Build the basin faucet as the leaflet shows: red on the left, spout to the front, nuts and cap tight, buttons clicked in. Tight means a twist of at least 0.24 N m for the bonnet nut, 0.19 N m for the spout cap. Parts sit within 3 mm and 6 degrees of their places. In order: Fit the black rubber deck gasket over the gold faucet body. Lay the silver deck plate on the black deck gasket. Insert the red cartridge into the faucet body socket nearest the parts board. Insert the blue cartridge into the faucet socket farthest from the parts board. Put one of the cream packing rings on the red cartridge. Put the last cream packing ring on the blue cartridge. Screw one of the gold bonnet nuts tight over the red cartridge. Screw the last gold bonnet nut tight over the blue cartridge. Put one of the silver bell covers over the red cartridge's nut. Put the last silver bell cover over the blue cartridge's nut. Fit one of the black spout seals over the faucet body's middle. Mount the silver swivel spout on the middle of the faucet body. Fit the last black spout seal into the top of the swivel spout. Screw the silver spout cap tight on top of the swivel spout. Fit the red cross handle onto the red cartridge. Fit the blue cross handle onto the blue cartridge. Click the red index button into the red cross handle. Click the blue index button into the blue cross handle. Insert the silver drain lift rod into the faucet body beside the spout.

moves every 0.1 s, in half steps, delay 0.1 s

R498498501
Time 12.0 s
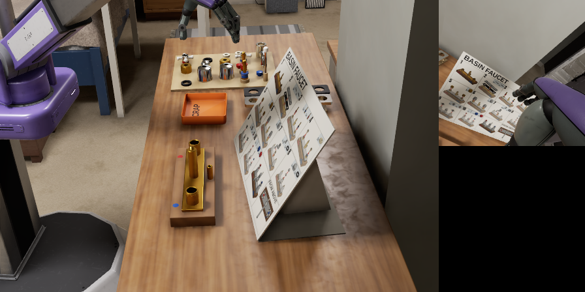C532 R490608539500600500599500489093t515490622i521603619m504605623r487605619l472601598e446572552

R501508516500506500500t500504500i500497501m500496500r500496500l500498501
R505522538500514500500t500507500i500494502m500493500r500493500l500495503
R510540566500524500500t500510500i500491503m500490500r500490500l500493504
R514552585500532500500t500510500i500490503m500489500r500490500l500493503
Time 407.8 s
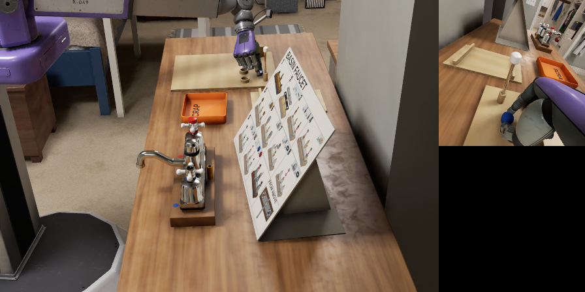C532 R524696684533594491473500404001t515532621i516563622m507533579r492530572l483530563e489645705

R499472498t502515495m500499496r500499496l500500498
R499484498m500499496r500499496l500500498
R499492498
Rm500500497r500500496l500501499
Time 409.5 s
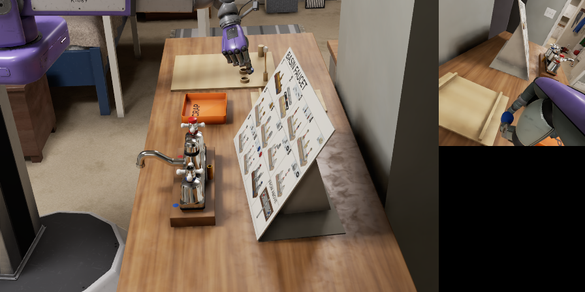C532 R513678645531595499495500400000t515533622i516564622m507532570r492528564l483531556e471628668

R470482386499484502500
R468482386500482500500
R468482388500482500500
R468482388500484500500
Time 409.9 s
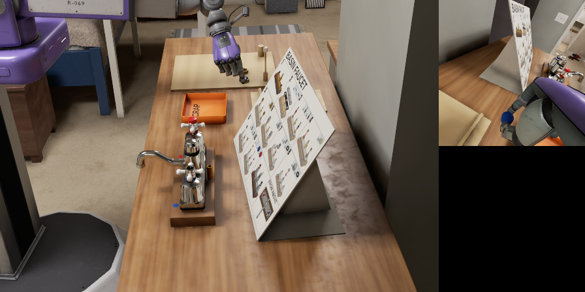C532 R508675623530595503507501400000t515533622i516564622m507532570r492528564l483531556e462625647

R470482388500484500500
R470482388500484500500
R468482388500484500500
R468484388500484500500
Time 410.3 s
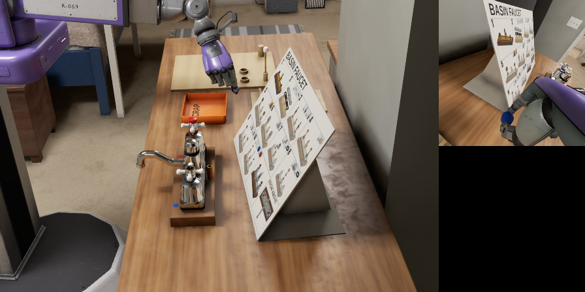C532 R502671601529595507519501402000t515533622i516564622m507532570r492528564l483531556e453622626

R468484388499482498500
R471482390499482498500
R470482388499484498500
R470482388499484498500
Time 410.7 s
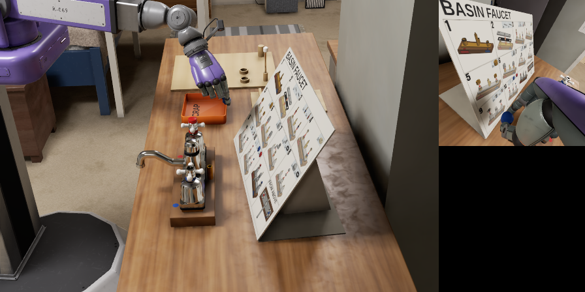C532 R496668578528595511531502405000t515533622i516564622m507532570r492528564l483531556e445619605

R468484388499484498500
R469482390500484500500
R469482390500484500500
R470482388499482498500
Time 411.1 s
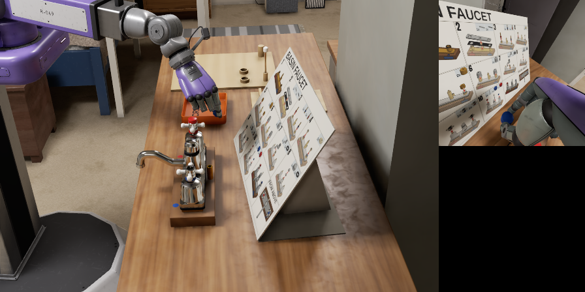C532 R490665556527595515542502409000t515533622i516564622m507532570r492528564l483531556e439617585

R468484388501482498500
R468484388501484498500
R471482390499484498500
R471482390499484498500
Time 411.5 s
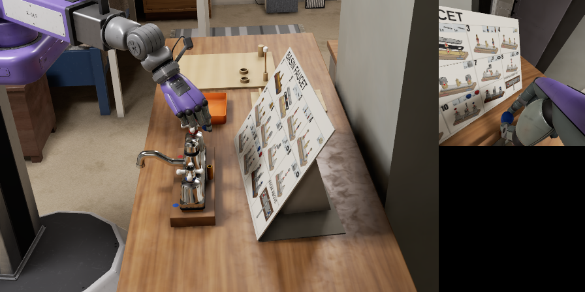C532 R484662534526595520553503415000t515533622i516564622m507532570r492528564l483531556e434614562

R469484392501482498500
R472498400501484498500
R475512411499488498500
R484528444499492498500
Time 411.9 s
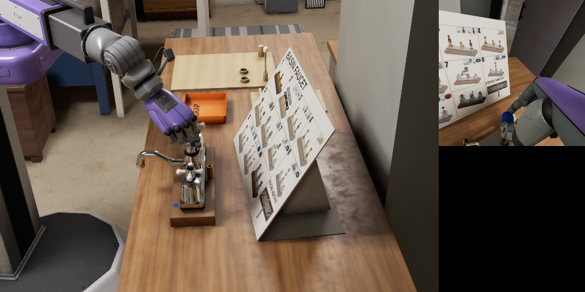C532 R478659512525594523563503422000t515533622i516564622m507532570r492528564l483531556e429613539

R491532476
R496522495
R498508501
hold
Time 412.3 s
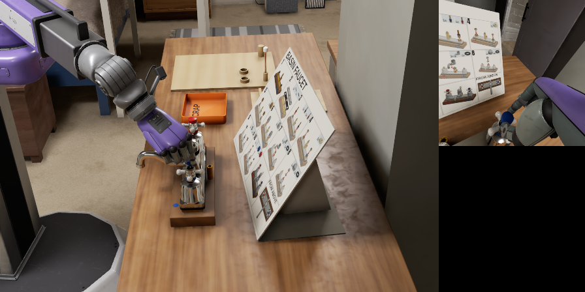C532 R476665504525594524566502425000t515533622i516564622m507532570r492528564l483531556e427617531

hold
hold
hold
R501498504
hold
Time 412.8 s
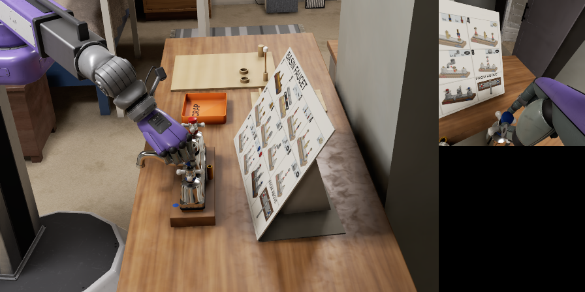C532 R476665504525594524566502425000t515533622i516564622m507532570r492528564l483531556e427618531

hold
R498500501
hold
hold
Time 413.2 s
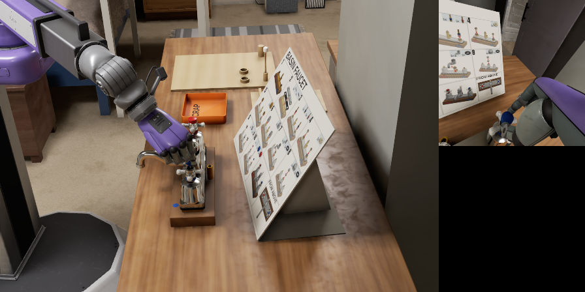C532 R476665505525594524566502425000t515533622i516564622m507532570r492528564l483531556e427618531

R498502501
R498506501
R498510501
R500510500
R500512500
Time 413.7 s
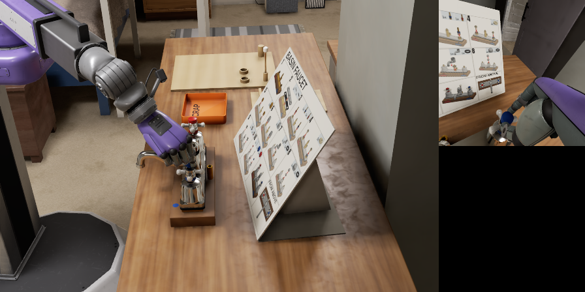C532 R476667505525594524566502425000t515533622i516564622m507532570r492528564l483531556e427619531

R498512501
hold
hold
hold
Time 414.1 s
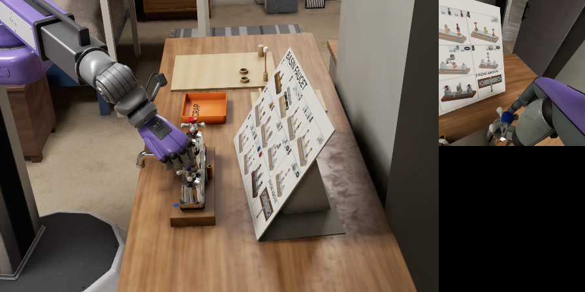C532 R476669505525594524566502425000t516533622i516564622m507532570r492528564l483531556e427621531

hold
R501504502
R500506500
R500506500
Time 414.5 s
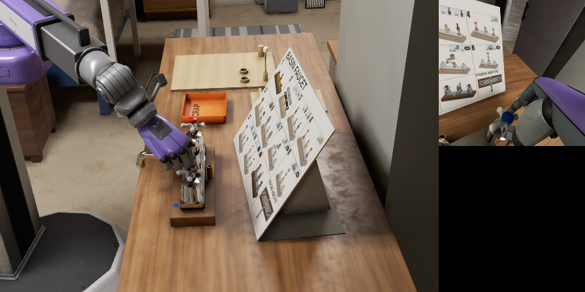C532 R476669505525594524566502425000t516533622i516563622m507532570r492528564l483531556e427621531

hold
hold
R501498502
R501490502
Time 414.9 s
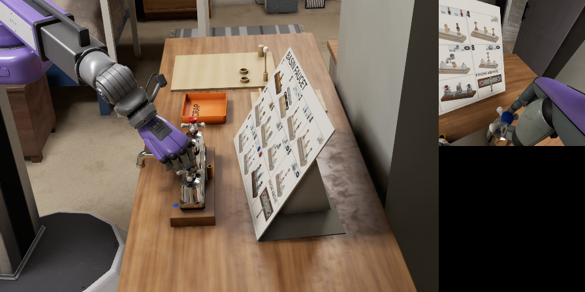C532 R476669504525594524566502425000t516532622i516563622m507532570r492528564l483531556e427621531

hold
hold
R498496501
R498496501502500499500
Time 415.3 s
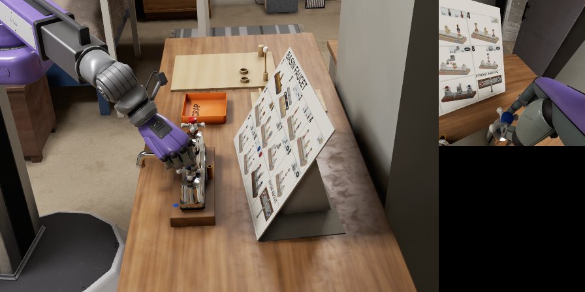C532 R476668505525594524566502425000t516532622i516563622m507532570r492528564l483531556e427620531

hold
hold
R498502501500498500500
R498506501
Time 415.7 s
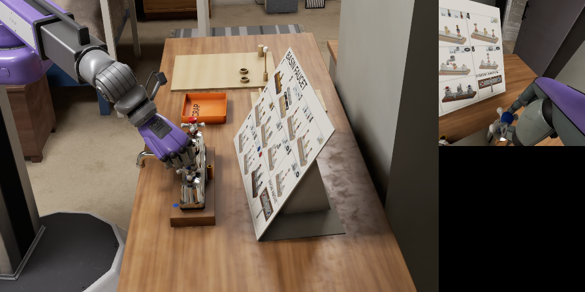C532 R476668505525594525566503425000t515532622i516563622m507532570r492528564l483531556e427620531

R500506500500498500500
hold
hold
R499500502t502511496i501491498
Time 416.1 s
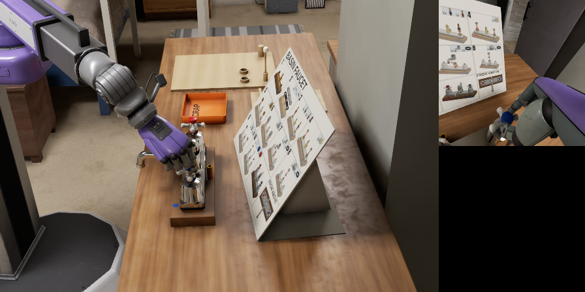C532 R476669504525594525567503426000t516532622i516563622m507532570r492528564l483531556e427621530

R499500502500502500500t500504499i500497499r500500499
Rt500499500i500501500r500500501l500500501
R500498500500500500500r499500500l499500500
R500488500500498500500t500499500r500500499l500500499
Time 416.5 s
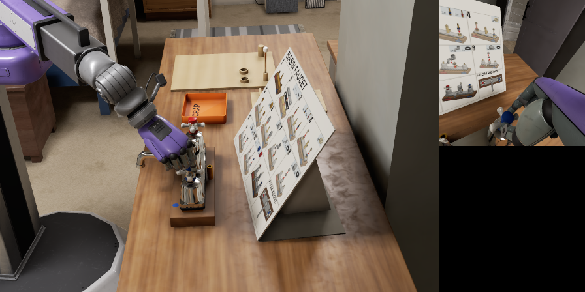C532 R476669505525594525566503425002t516532622i516565622m507532570r493528565l483531556e427621531

R500478500t500499500i500501500r500500499l501500500
R499472502t500497500i500503501l501500500
R499476502t500494500i499506501m500500504r500500503l500500502
Rm500501507r499501506l500500509
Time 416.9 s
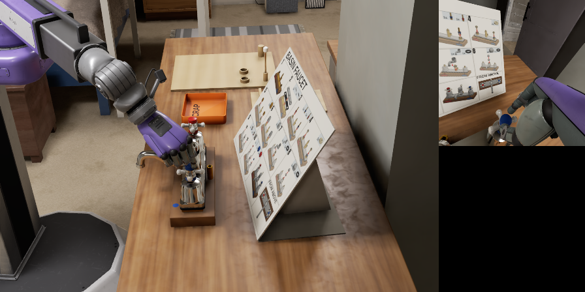C532 R476666505524594525567503426005t515530622i516566623m507532570r492528564l483530556e427618530

R500494500m500500509l500500507
Rm500503510r499502508l500501509
Rm500502506r500502506
Rm499503506r500502504l500501505
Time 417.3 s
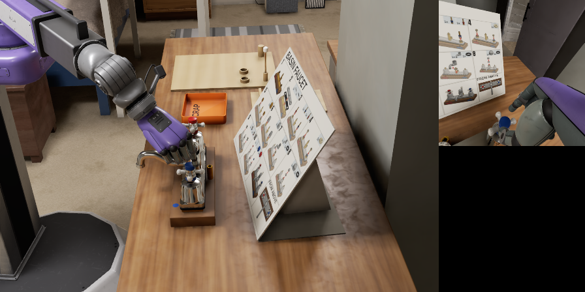C532 R476664505524594525567503426012t515525622i515571623m507533580r492529572l483530564e427617530

R501492512498498501500t500501500i500498500r500501503l500502504
R508480529496494501500m500501503l500501502
R516478556494490500500m500501502l500501502
R526484584494486500500
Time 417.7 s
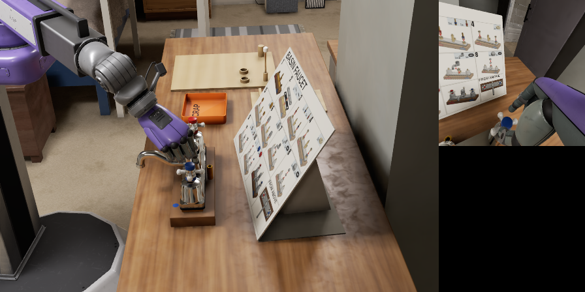C532 R477662507524594525568502427013t515525622i515569623m506536586r492531578l482532569e428615532

R532492605492482500500
R534496613492480500500
R534498613491480498500l500500501
R534498611491480498500
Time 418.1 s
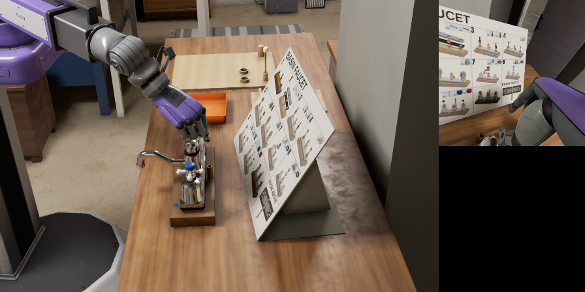C532 R482661526521595521576498435012t515525622i515569623m506536587r492531579l482532570e431614548

R533496609492480500500
R534496611494480502500
R535496611494480500500
R535498609494480500500
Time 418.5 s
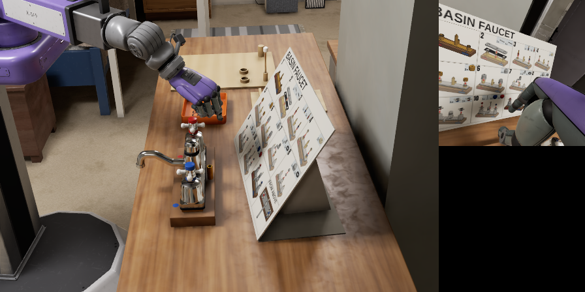C532 R489660548518597518584495446012t515525622i515569623m506536587r492531579l482532570e435614566

R533498609492480500500
R533496609494480502500
R533496609494478502500
R534496611494478502500
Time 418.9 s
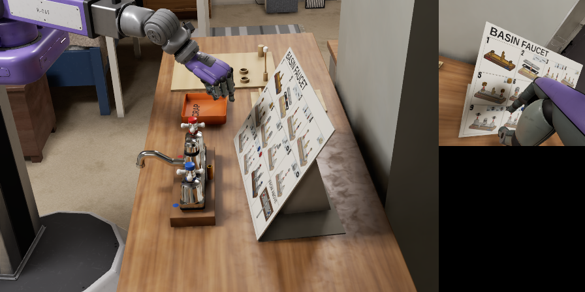C532 R496660570515598515591492458012t515525622i515569623m506536587r492531579l482532570e440613583

R534498611494480500500
R533498609494480502500
R533498609494480502500
R533496609494478502500
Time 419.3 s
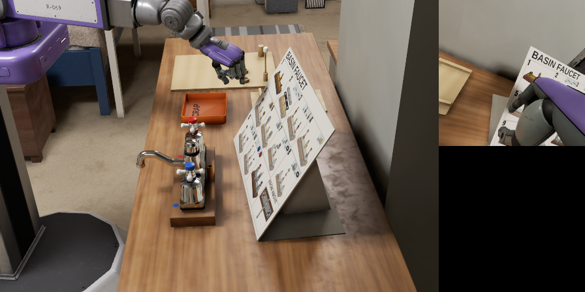C532 R503660593512599511596492472012t515525622i515569623m506536587r492531579l482532570e446613599

R534496611494478502500
R535496609494480502500
R534498607497480503500
R533498609497480503500
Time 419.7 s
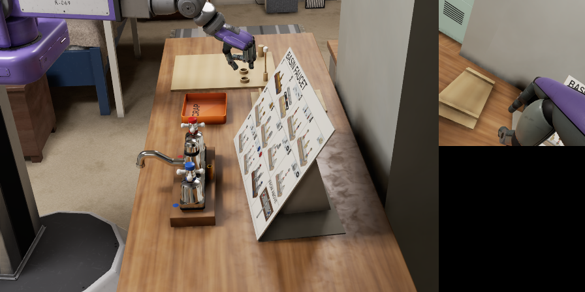C532 R510659615509599508599493487012t515525622i515569623m506536587r492531579l482532570e453612615

R533498609495478504500
R533496609494478502500
R532496607497480503500
R533496609497480503500
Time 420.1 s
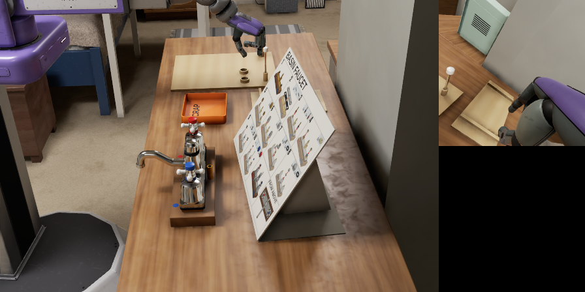C532 R517659637505600505600495502012t515525622i515569623m506536587r492531579l482532570e462611631

R533496609497480503500
R532496607497478503500
R531504601497480503500
R528516590497482503500
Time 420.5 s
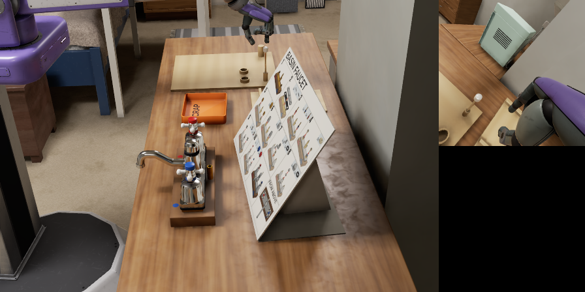C532 R524659659502600502599498516012t515525622i515569623m506536587r492531579l482532570e471610648

R519528567499488502500
R510534537500492500500
R501528510
R498514499
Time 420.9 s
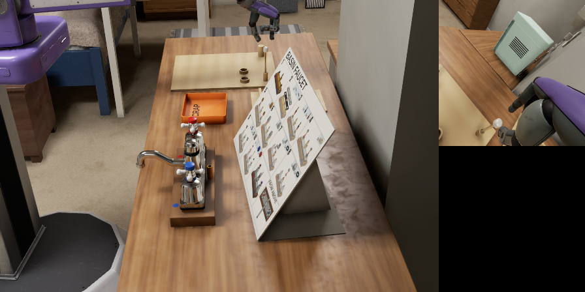C532 R529664674500600499597500525012t515525622i515569623m506536587r492531579l482532570e478614659

hold
R499498498
hold
hold
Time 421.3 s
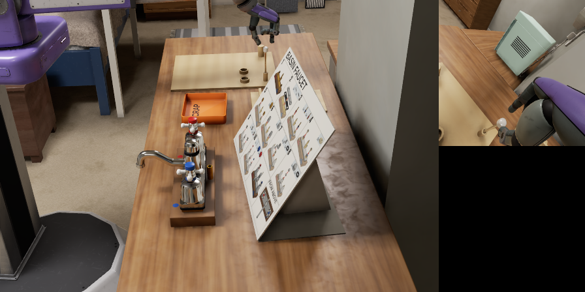C532 R529666674500600500597500526012t515525622i515569623m506536587r492531579l482532570e478616659

hold
R496498495
hold
R496498495
hold
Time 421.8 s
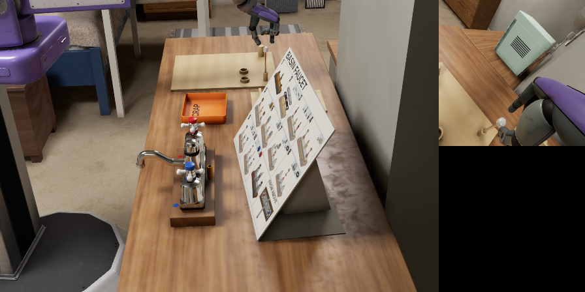C532 R529666673500600500597500526012t515525622i515569623m506536587r492531579l482532570e477616658

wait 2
R499510498
R499524496
R499530496
R498524499
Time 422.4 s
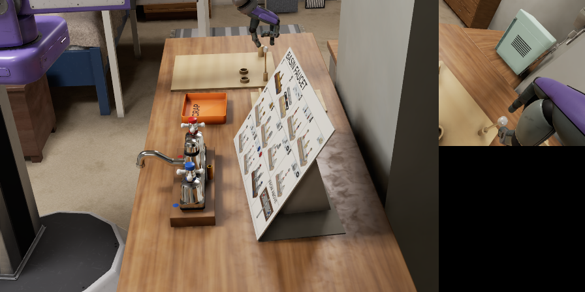C532 R529669673500600500597500526012t515525622i515569623m506536587r492531579l482532570e478618658

R498512499
hold
hold
hold
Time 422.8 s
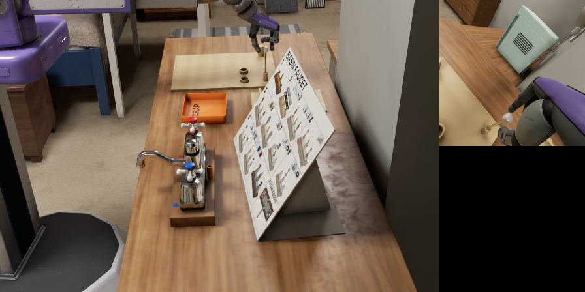C532 R529672673500600500597500526012t515525622i515569623m506536587r492531579l482532570e478621658

R498498499500502500500t499503500i500495499
Rt500505500i501493499
Ri501496499
Rt500504500i500500501
R499498498500498500500t500504500
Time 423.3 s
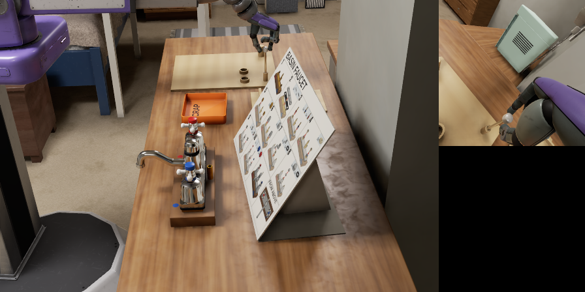C532 R529672673500600500597500525005t515530622i516563622m506536587r492531579l482532570e477621658

Rt500504500
Rt500504500i500498500
Rt500504500i501496499
Rt500504500i501495499
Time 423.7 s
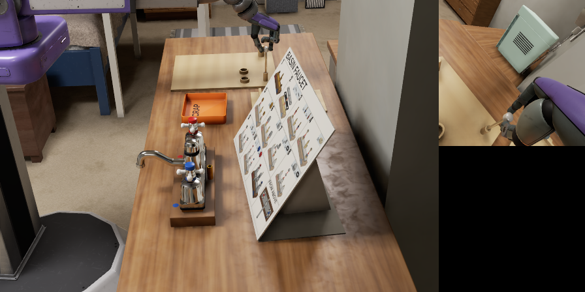C532 R529673673500600500597500526001t515534622i516564622m506536587r492531579l482532570e478621658

Rt500501499i500499500
Rt500507497i500494499m500499498r500499497l501500499
Rt501512495i501487497m500498496r500499496l501499496
Rt501514494i502485496m500498496r500499496l502499496
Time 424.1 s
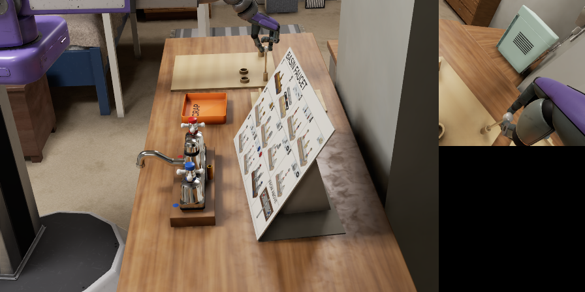C532 R529673673500600500597500526000t515536621i516562622m506536586r492531578l482532569e478621658

R497494497t502515494i502485496m500498496r500499496l502499496
R497482497m501498496r500499496l502500496
R498468499m501499496r500499496l501499496
R498460499m500499496r500499496l501499496
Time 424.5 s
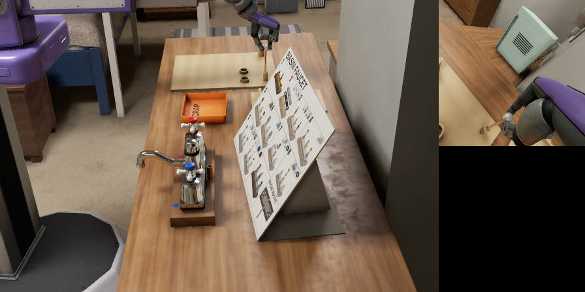C532 R529671673500600500597500526000t515536621i516561622m507533580r492530573l484531564e478620658

R498458499m500499496r500499496l500499497
R498462499m500499496r500499496l500500498
R498470499m500499496r500499496l500500498
R499480498m500499496r500499496l500501498
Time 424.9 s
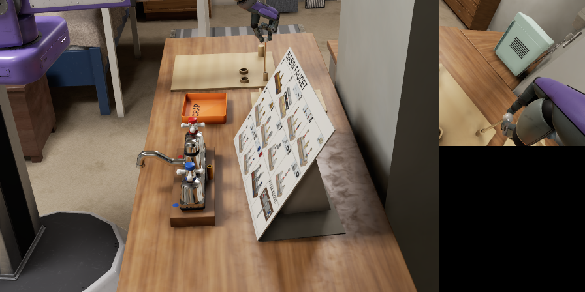C532 R528663673500600500597500526000t515536621i516561622m507532575r492528569l484530560e477614658

hold
Rm500500497r500500497l500501499
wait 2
R490490478500496500500m500501499r500501498
R479484454500494500500
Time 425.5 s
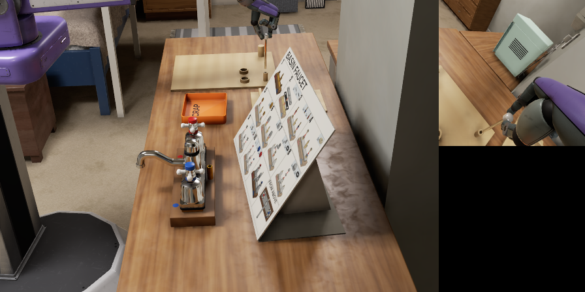C532 R529662673500600500597500526000t515536621i516561622m507532571r492528565l483531557e478612658

R466492422500488500500
R458506404500484500500
R454516390501482502500
R452518391501482502500
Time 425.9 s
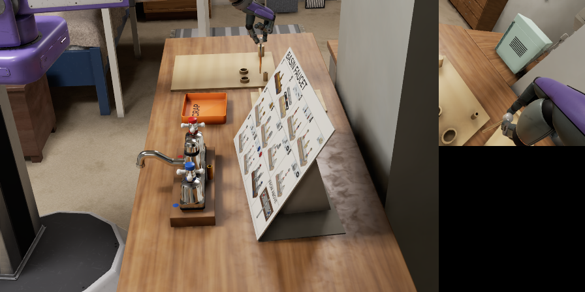C532 R523661660500600499594500533000t515536621i516561622m507533570r492529564l483531557e473611645

R452518389500480500500
R454514388500480500500
R457510385501478502500
R460508387501476502500
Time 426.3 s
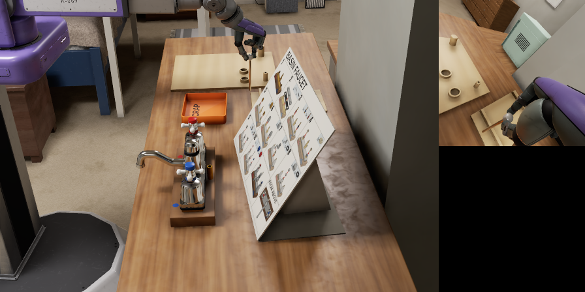C532 R514665638500600500589500545000t515536621i516561622m507533570r492529564l483531557e465614624

R462506386500472500500
R462504386500470500500
R463500384499468502500
R465498383499468502500
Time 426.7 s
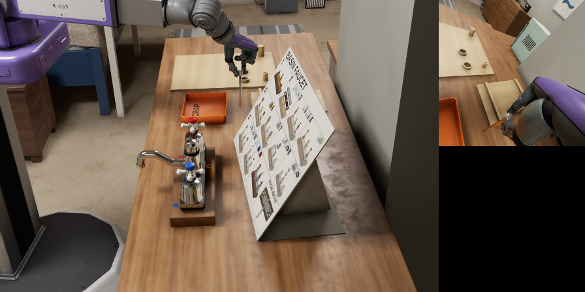C532 R506667615501600501579499561000t515536621i516561622m507533570r492529564l483531557e462616602

R467496383499466502500t503515494r499500498
R467496385501466502500
R469494384501464502500
R469492384499462502500
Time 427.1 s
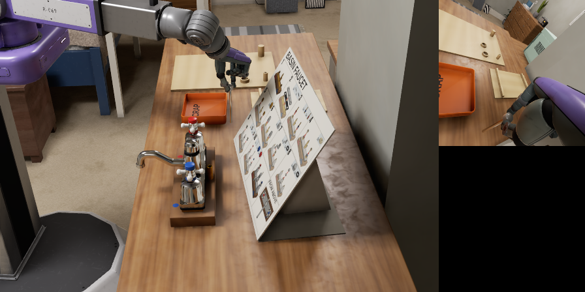C532 R499666592500600501563499578000t516536621i516561622m507533570r492529564l483531556e462616579

R471488383499462502500
R471486383499462502500
R471486383499464502500
R473484383499466502500
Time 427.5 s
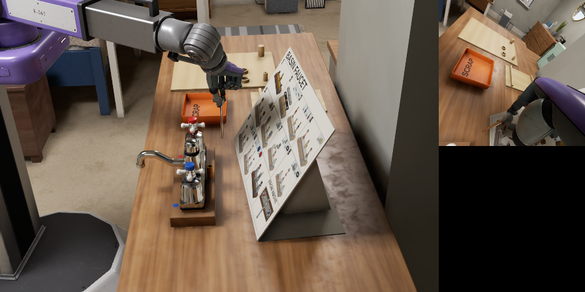C532 R493665569500600501540499591000t516536621i516561622m507533570r492529564l483531556e465614555

R474478385499470502500
R476472386499474502500
R481464395499484502500
R486460408499492502500
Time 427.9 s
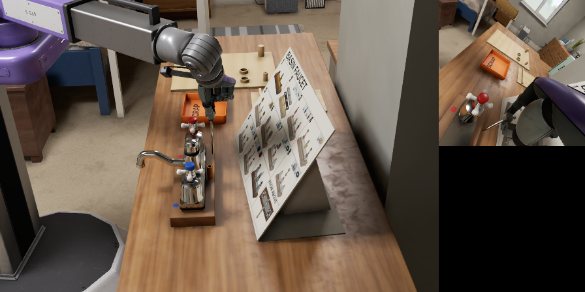C532 R488661545500600501520499598000t516536621i516561622m507533570r492529564l483531556e467611533

R492474434
R494494458
R496504480
hold
